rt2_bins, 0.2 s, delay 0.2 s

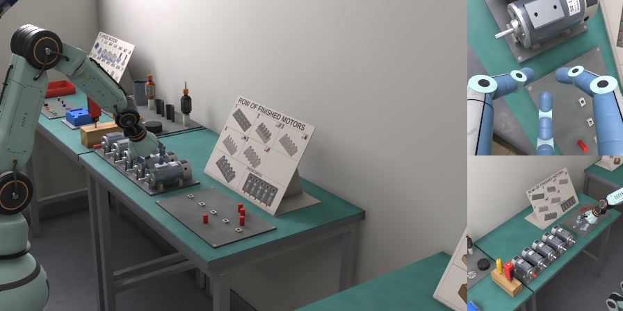R 463 122 919, 46 24 -85, 59 -80 10, 28, tips 0 -22 146, 19 11 147, -19 12 146. Base. Camera -421 -1660 1722, 52 78 -36, 83 -55 0

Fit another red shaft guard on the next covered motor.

0 135 91 121 120 154 125 204 128 128 128 128 128 128 128 128 128 128 128 128
